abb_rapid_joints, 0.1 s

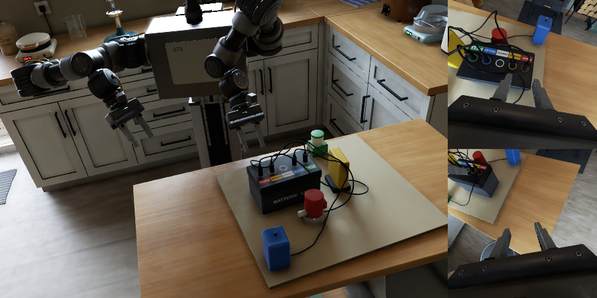R joints 98 48 -74 135 -70 -4 127, 478 -157 243, 38 50 -78, 79 -61 0, 50. L joints 131 0 -132 139 -71 -20 60, 491 192 195, 63 25 -74, 34 -94 -2, 43. Torso joints 734. Base. Camera 1507 230 939, -80 -11 -59, -5 99 -12
T_ROB_R: MoveAbsJ [97.6,48.4,-74.4,134.8,-70.0,-4.4,126.6], vmax, fine, tool0;
T_ROB_R: g_MoveTo 49.9;
T_ROB_L: MoveAbsJ [130.6,-0.1,-131.7,138.6,-71.1,-20.2,59.6], vmax, fine, tool0;
T_ROB_L: g_MoveTo 42.6;
Set_torso [734.0];
Set_base [0.0,0.0,0.0];

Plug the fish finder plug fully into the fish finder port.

T_ROB_R: MoveAbsJ [97.5,48.3,-74.5,134.7,-70.0,-4.4,126.5], vmax, fine, tool0;
T_ROB_L: MoveAbsJ [136.6,-2.5,-125.6,136.7,-69.9,-10.8,59.0], vmax, fine, tool0;
T_ROB_L: g_MoveTo 45.6;
Set_base [-0.1,0.0,0.0];
